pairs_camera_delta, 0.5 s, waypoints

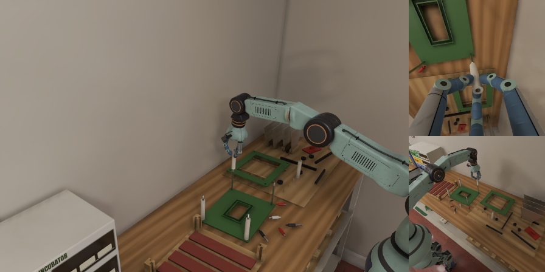R 134 75 1471, -7 83 56, -31 -55 78, 13, tips 0 -15 146, 12 7 146, -12 7 146. Base. Camera 1739, 2 -90 -44

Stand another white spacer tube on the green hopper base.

position x=+0 y=+6 z=+3 rotation rx=+0.3 ry=-17.3 rz=-8.5 grip=-13 thumb thumb_x=+0 thumb_y=+9 thumb_z=-5 index index_x=-9 index_y=-6 index_z=-5 middle middle_x=+9 middle_y=-7 middle_z=-5 | base forward=+0 left=+0 turn_left=+0.0
